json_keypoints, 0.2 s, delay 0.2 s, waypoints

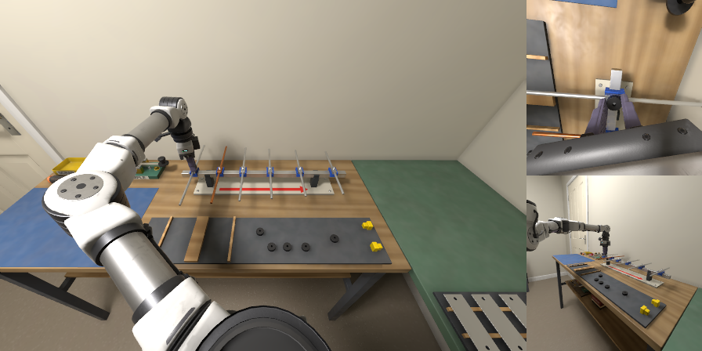R 817 269 911, 0 -1 -100, 95 32 0, 25. Base. Head 0 42. Camera 253 0 1368, 74 0 -67, 0 -100 0
{"arm": {"points": [816.7, 270.2, 1030.7, 796.1, 262.0, 910.7, 838.4, 276.2, 910.7]}, "base": [0.0, 0.0, 0.000], "head": [0.002, 0.731]}

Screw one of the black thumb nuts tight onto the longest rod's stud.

{"arm": {"points": [817.5, 270.6, 1031.0, 802.3, 277.9, 910.8, 834.0, 260.3, 911.2]}, "base": [-0.6, 0.1, 0.000], "head": [0.007, 0.731]}
